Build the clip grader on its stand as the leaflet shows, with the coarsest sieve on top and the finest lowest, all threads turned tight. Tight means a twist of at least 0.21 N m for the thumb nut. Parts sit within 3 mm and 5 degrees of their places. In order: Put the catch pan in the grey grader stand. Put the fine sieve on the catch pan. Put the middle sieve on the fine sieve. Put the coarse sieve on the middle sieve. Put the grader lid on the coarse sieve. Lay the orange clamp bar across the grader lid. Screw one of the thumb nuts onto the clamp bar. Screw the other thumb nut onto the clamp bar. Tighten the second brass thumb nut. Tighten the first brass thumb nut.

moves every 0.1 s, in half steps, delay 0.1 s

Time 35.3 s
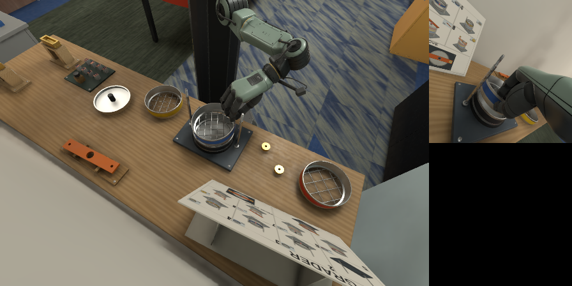C560 R518638356466593486416463461000t520545648i527564650m505561650r484568645e518600454

R502514500494500509500
R505516503495498511500
R505516503495498511500
R503514503495500511500
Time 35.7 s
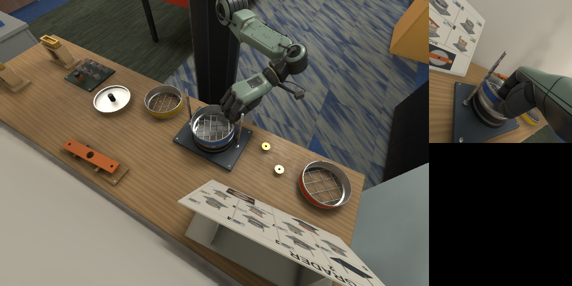C560 R518641356461591483418458462000t520545648i527564650m505561650r484568645e518600454

R503512503496500509500
R504508501
R502504500
R500502500
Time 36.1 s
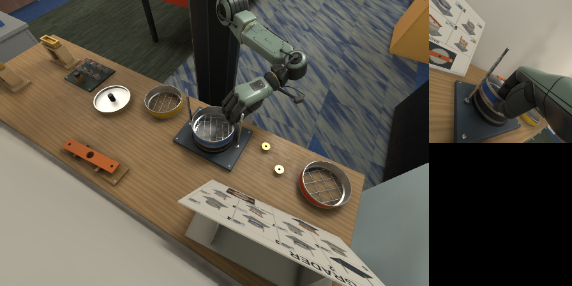C560 R519644356456588481421452463000t520545648i527564650m505561650r484568645e518600453

R500500500
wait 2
R500500500500502500500t499508498i500495498m500496498r500499500
R500498500t501500500i500499500m500499500r500499500
Rt500499500i500501500m500501500r500501500
